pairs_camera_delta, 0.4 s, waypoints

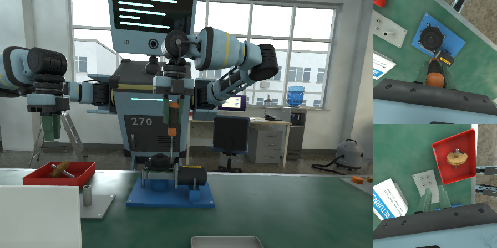R -393 35 553, -4 99 14, -3 -14 99, 19. L -42 -14 562, -5 99 15, 93 -1 37, 29. Base. Camera 318, 4 -99 -15

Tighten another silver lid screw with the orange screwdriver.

R: position x=+0 y=+0 z=+0 | L: position x=+5 y=+2 z=-2 rotation rx=-1.9 ry=+53.8 rz=+7.6 grip=-29 | base forward=+0 left=+0 turn_left=+0.0
